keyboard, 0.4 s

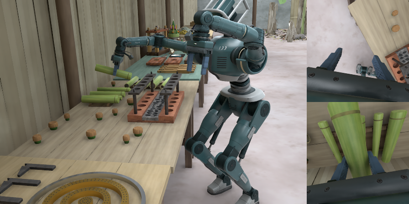R -272 433 2078, -28 96 3, -10 1 -99, 47. L 164 275 1299, -16 98 -8, -57 -2 82, 77. Base. Camera 1350, -1 30 95, 100 5 0

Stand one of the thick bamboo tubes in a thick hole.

R> d45 r47 s64 q6 j13 x10
